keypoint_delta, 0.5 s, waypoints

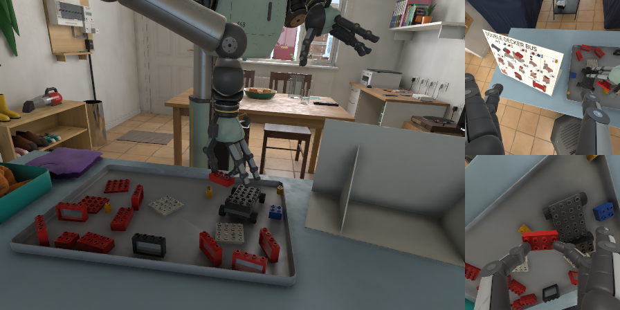R -6 310 654, 0 100 0, 81 0 -58, 36, tips 0 -29 145, 23 89 140, 0 24 146, -23 89 140. L 256 17 747, 19 77 -61, -98 22 -3, 126, tips 0 76 145, 23 -103 129, 0 -74 147, -23 -103 129. Base. Camera 410, 2 38 92, 100 -6 0

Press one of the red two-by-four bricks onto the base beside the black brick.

R554507459507501479494500518t500505499i500493504m500494498r500493504 L500500500t500500500i500501500r500501500 B500500500
